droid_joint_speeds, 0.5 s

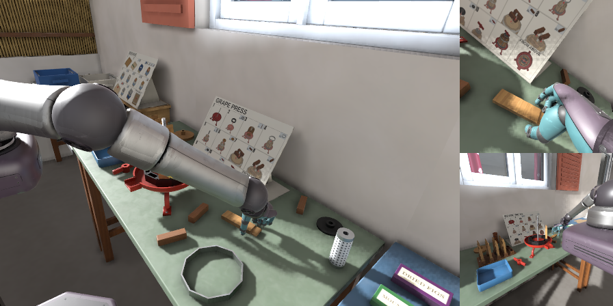R joints 60 85 42 58 -5 37 -65, 599 -300 18, -6 20 -98, 96 27 0, 31, tips 15 15 124, 15 78 125, 6 44 74, -10 40 66, -21 39 59. Torso joints 740. Base. Camera 160 -727 569, 56 69 -46, 79 -61 5

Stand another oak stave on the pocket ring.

[0.00, 0.00, 0.00, 0.00, 0.00, 0.00, 0.00, 0.75, 0.000, 0.010, 0.000, 0.000, -0.010, 0.000, 0.000, 0.000, 0.000, 0.000, 0.000, 0.000, 0.000, 0.000, 0.000, 0.000, 0.000, 0.000, 0.000]
